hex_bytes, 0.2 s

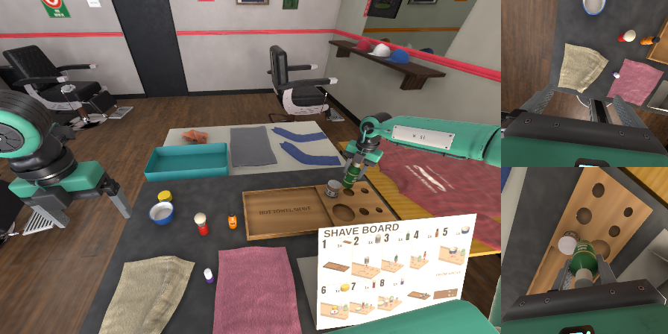R 402 511 550, -1 100 0, 74 0 -68, 43. L -317 331 228, 0 100 0, 98 0 19, 110. Base. Head -11 41. Camera 702, 0 66 75, 100 0 0

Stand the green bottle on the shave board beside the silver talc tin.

9F685B9267F6810830B268018047FF800800800000800800800800800
